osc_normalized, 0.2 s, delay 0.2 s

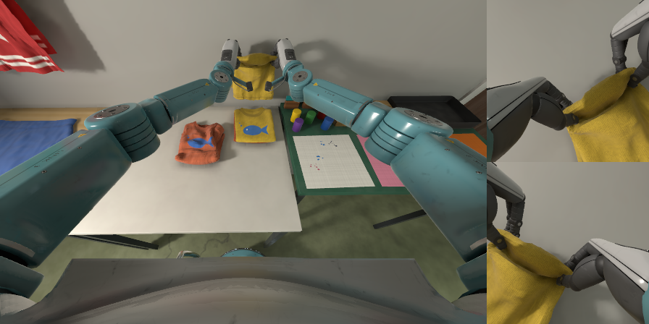R 800 -113 1042, 80 22 -55, 57 -1 82, 2, tips 16 34 125, 21 51 126, 9 51 126. L 799 19 1041, 81 -21 -55, -57 -3 -82, 2, tips 14 -33 125, 21 -51 126, 3 -50 127. Base. Head 0 57. Camera 139 0 1345, 54 0 -84, 0 -100 0

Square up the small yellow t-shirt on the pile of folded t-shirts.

[0.000, 0.000, 0.000, 0.000, 0.000, 0.000, 1.00, 0.000, 0.000, 0.000, 0.000, 0.000, 0.000, 0.000, 0.000, 0.000, 0.000, 0.000, 0.000, 0.000, 0.000, 0.000, 1.00, 0.000, 0.000, 0.000, 0.000, 0.000, 0.000, 0.000, 0.000, 0.000, 0.000, 0.000, 0.000, 0.000, 0.000]
